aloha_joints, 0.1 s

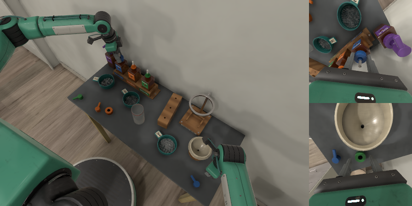R joints 110 92 -127 113 -98 74 -50, 418 -533 826, 0 0 -100, 95 -30 0, 54. L joints 87 29 -89 84 89 -80 -4, 681 108 925, 9 -15 -99, 85 52 0, 38. Torso joints 591. Base. Camera 175 -392 1617, 44 25 -86, 49 -87 0
[1.525, 0.513, -1.549, 1.463, 1.545, -1.392, -0.076, 0.34, 1.916, 1.600, -2.223, 1.973, -1.709, 1.288, -0.868, 0.50, 0.591, 0.000, 0.000, 0.000]

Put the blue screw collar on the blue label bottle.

[1.511, 0.492, -1.526, 1.394, 1.611, -1.431, -0.592, 0.31, 1.917, 1.601, -2.222, 1.973, -1.708, 1.291, -0.869, 0.50, 0.589, 0.000, 0.000, 0.000]
